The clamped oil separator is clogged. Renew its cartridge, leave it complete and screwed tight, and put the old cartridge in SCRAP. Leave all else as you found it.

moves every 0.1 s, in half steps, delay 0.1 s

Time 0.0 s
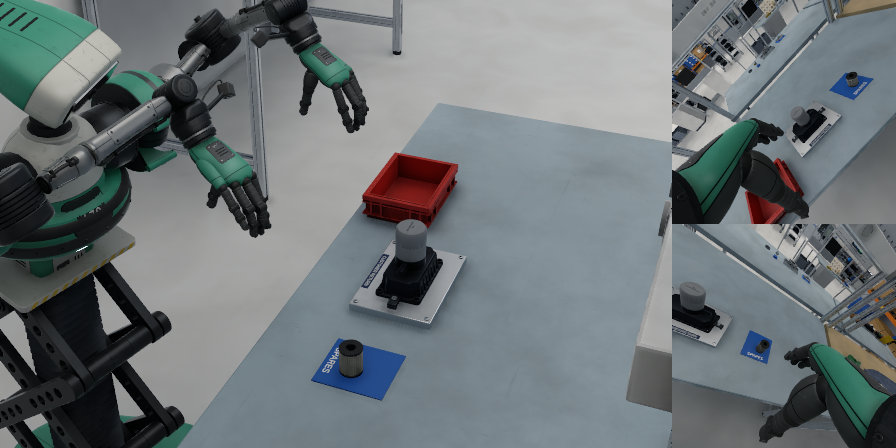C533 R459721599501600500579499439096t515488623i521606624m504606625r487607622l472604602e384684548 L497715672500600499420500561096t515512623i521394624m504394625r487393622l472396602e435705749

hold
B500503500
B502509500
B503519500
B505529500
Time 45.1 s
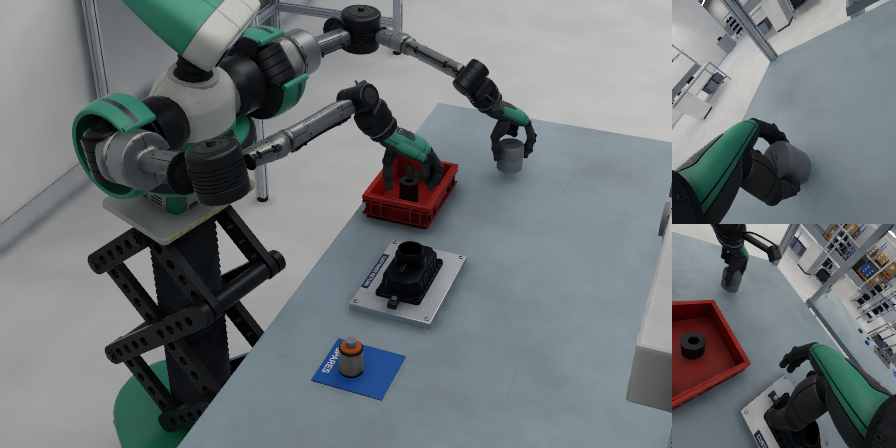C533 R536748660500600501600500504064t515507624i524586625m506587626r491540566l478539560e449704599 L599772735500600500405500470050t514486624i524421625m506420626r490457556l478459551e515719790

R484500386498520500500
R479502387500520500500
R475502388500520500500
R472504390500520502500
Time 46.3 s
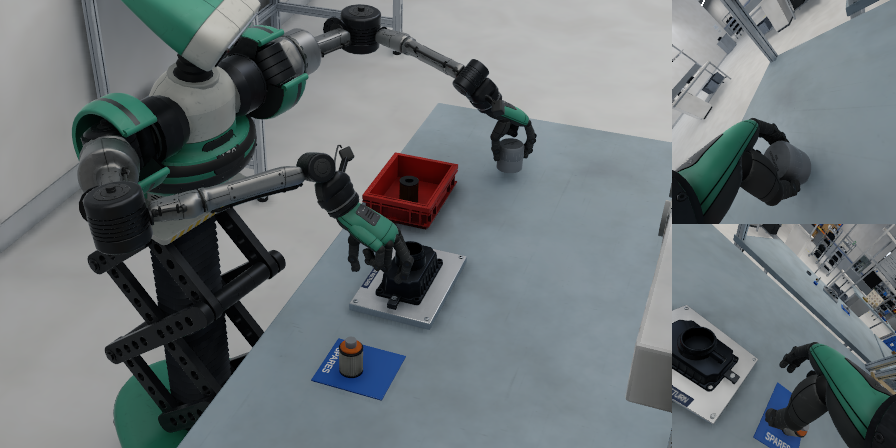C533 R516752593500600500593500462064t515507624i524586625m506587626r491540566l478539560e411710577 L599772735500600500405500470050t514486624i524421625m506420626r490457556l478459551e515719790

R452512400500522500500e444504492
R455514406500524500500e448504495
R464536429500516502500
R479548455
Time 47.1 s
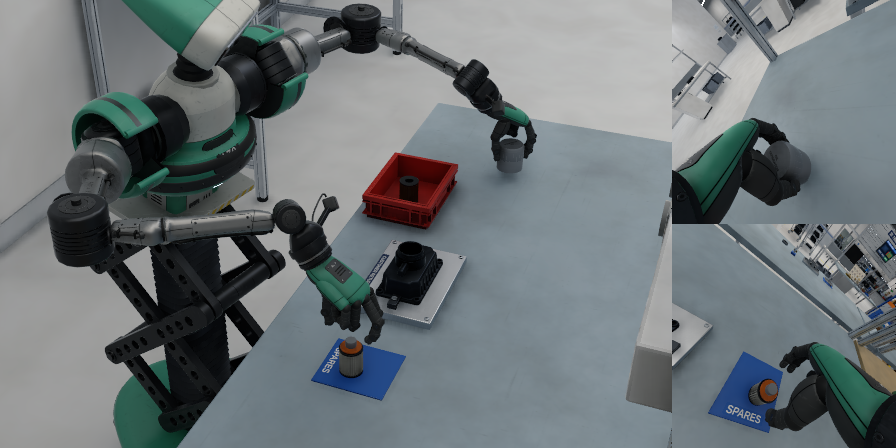C533 R506761572500600500586500449064t515507624i524586625m506587626r491540566l478539560e399714576 L599772735500600500405500470050t514486624i524421625m506420626r490457556l478459551e515718790

hold
hold
R500522500t500505500i500495500m500495500
R502546500
R500560502t500505500i500495500m500495500
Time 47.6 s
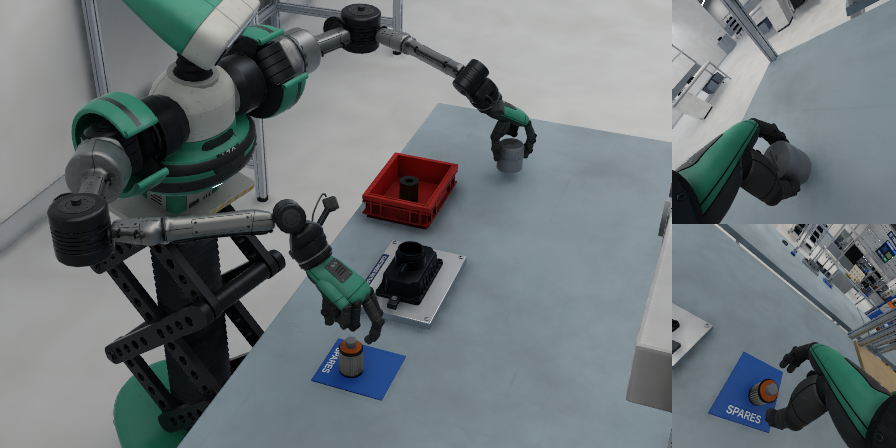C533 R506764572499600500586500449059t515510624i524583625m506584626r491540566l478539560e399715576 L599772735500600500405500470050t514486624i524421625m506420626r490457556l478459551e515718790

R500554500t500499500i499500500m500499500
R498536500t500504500i500498500m500497499r500500499l501500499
R500514500t500501500i500498500m500498500l501500500
Rt500503500m500498500
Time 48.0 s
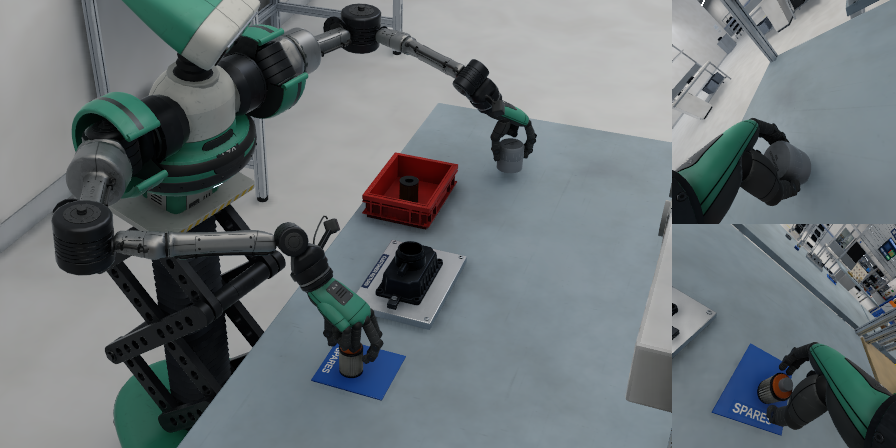C533 R506773572499600500586501449054t515512624i523581626m506581625r491540566l479539560e399718576 L599772735500600500405500470050t514486624i524421625m506420626r490457556l478459551e515718790

Rt500508499i500495499m500495499r500501498l500500499
Rt500502500i500499500m500499500r499500500l499500500
Ri500498500m500499500l500500501
R500500500t500503500i500496500m500496500l500500501
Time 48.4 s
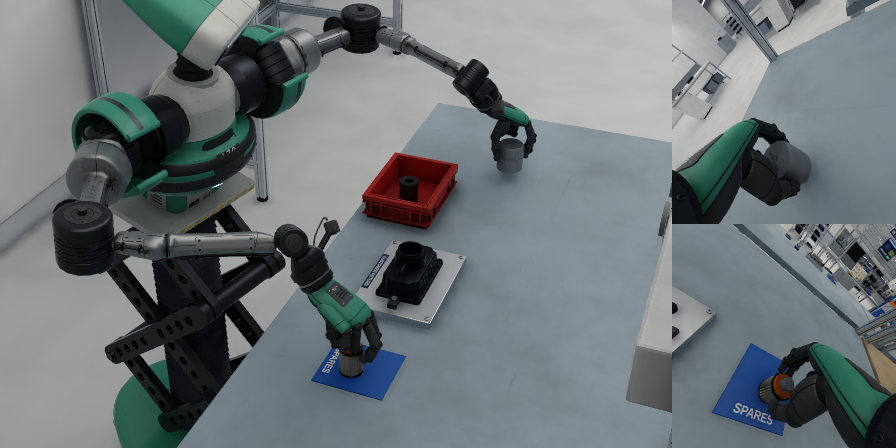C533 R506773572500600500586500449045t515517624i524577625m506577625r490540565l478539559e400718576 L599772735500600500405500470050t514486624i524421625m506420626r490457556l478459551e515718790

Ri500495500m500495500r500500501
Ri500495500m500495500
Rt500504500i500496500m500496500
Rt500500501i499500500m500500501
Rt500506499i500498499m500498499r500500499l501500499
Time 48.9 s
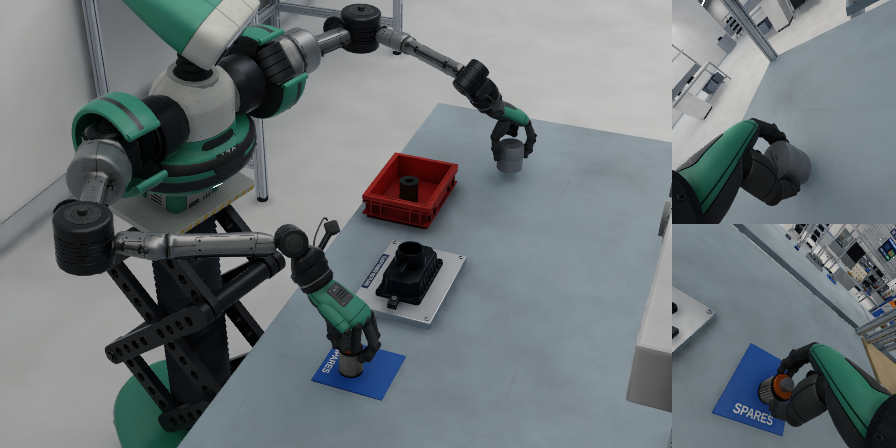C533 R506773572500600500586500449038t515519625i524572625m506572626r490540566l478539560e400718576 L599772735500600500405500470050t514486624i524421625m506420626r490457556l478459551e515718790

R498496500t501512498i500496499m500496498r500500497l501500497
R500470500t501515497i500494499m500494498
R500438500t501513497i499494499r500500497l501500497
R502410502t501514497i499492499m500492498r500500497l501500497
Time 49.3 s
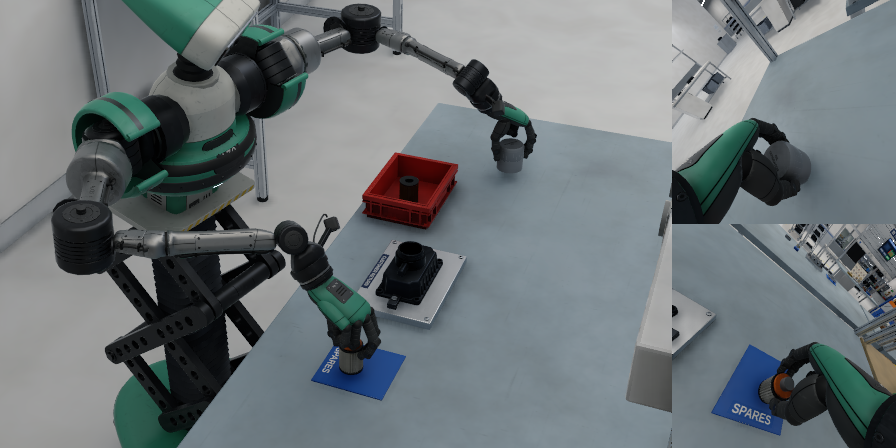C533 R506767572500600500586500449035t515522624i524572625m506572625r490540563l479539557e399716576 L599772735500600500405500470050t514486624i524421625m506420626r490457556l478459551e515718790

R504398509r500500497
R512402529r500500497l500500498
R524416552498498498500r500501497l500500498e525462505
R535446577497488493500 Le500504500
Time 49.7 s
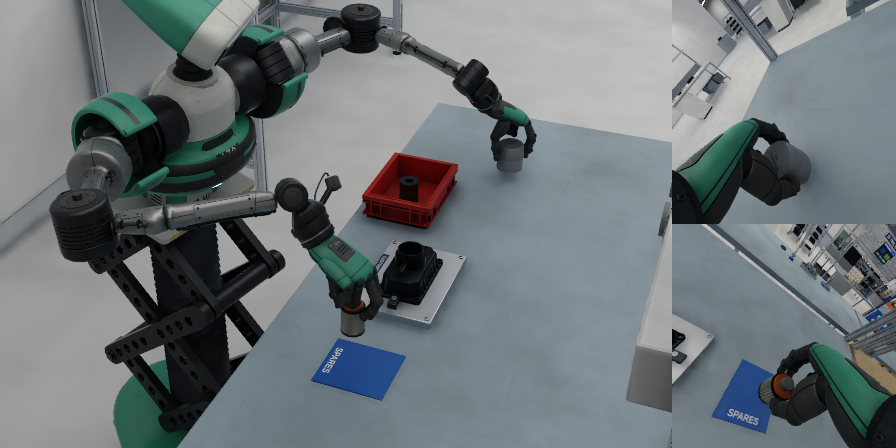C533 R508750576500600500586500449035t515522624i524571625m507572625r490540560l479539554e401712576 L599772735500600500405500470050t514486624i524421625m506420626r490457556l478459551e515718790

R540472592496476489500r500501498l500501498
R542494599497474487500
R544494599497478487500
R544498599496480489500r500501499l500501499e549490510
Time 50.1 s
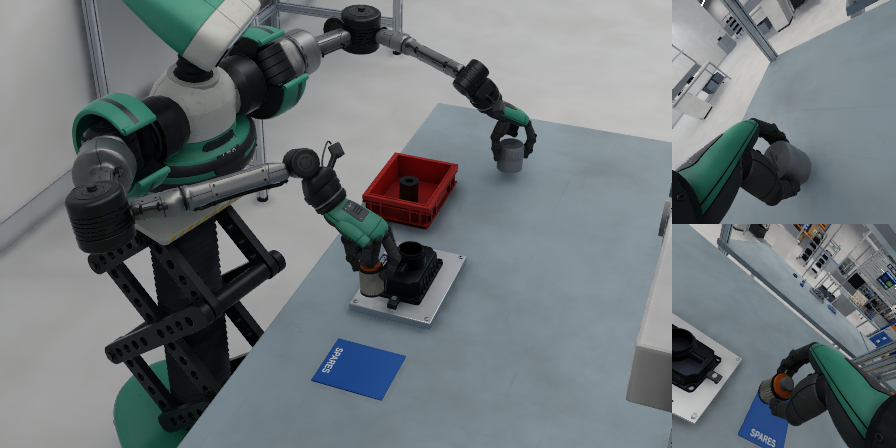C533 R517745597509600498593491464035t515522624i524571625m507572625r490541557l479540552e410709577 L599772735500600500405500470050t514486624i524421625m506420626r490457556l478459551e515719790

R544498601496480489500
R544498599498480489500
R542500599498480489500r499502499l500501499 Lt506453484
R543500597496480489500
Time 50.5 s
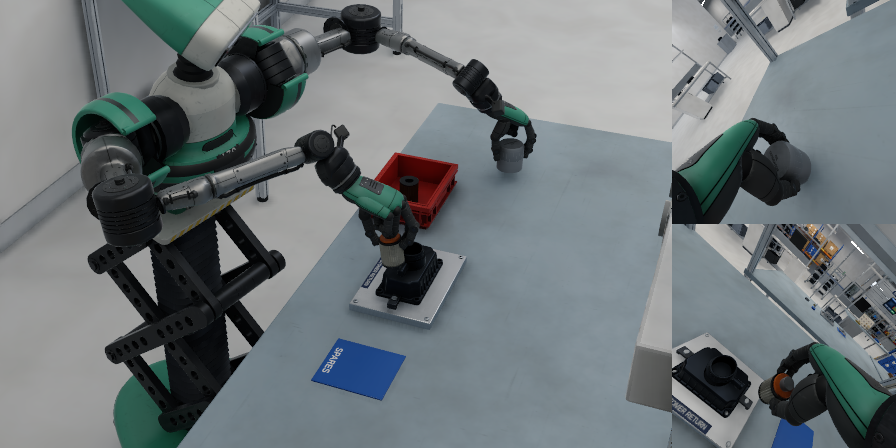C533 R526745617516599497596484478035t515522624i524571625m507572625r490542556l478541551e421707580 L599772735500600500405500470050t515486624i524421625m506420626r490457556l478459551e515719790

R541502595496482489500
R533516575498486491500
R520530551499490496500
R509526524500494498500
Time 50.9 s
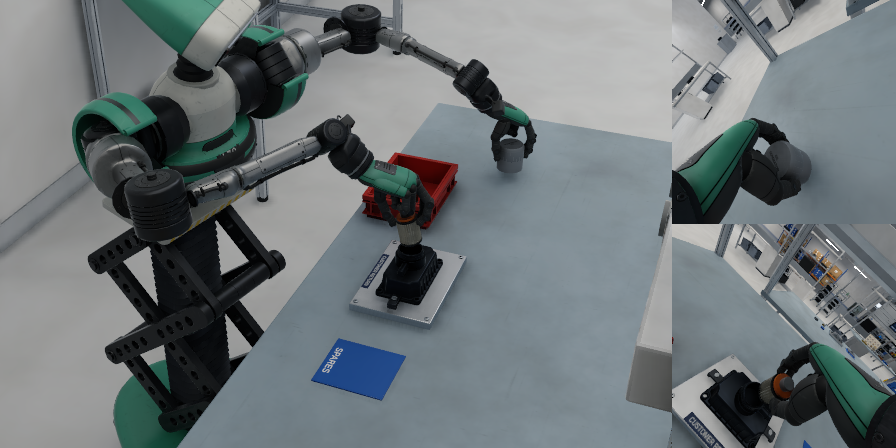C533 R533748633522598497597478488035t515522624i524571625m507572625r490543556l478542550e431709584 L599772735500600500405500470050t515486624i524421625m506420626r490457556l478459551e515719790

hold
hold
hold
hold
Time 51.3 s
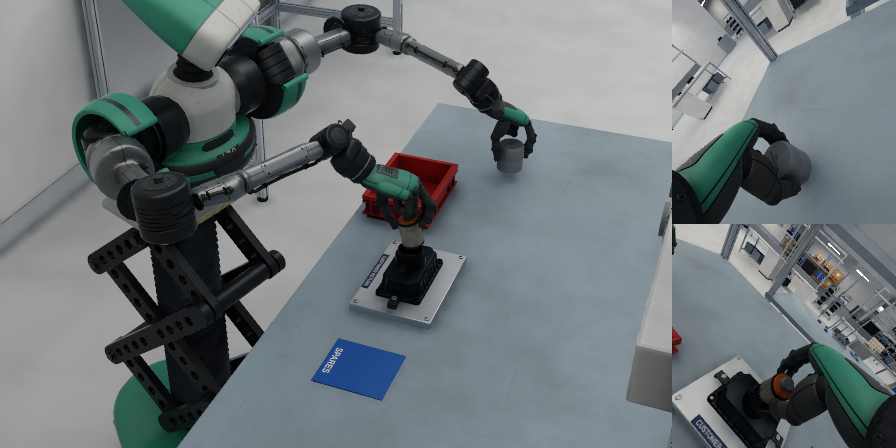C533 R534749634522597498597478489035t515522624i524571625m507572625r490543556l478542550e431710585 L599772735500600500405500470050t515486624i524421625m506420626r490457556l478459551e515719790

hold
R498508500
R496514499
R496516499
R494510499
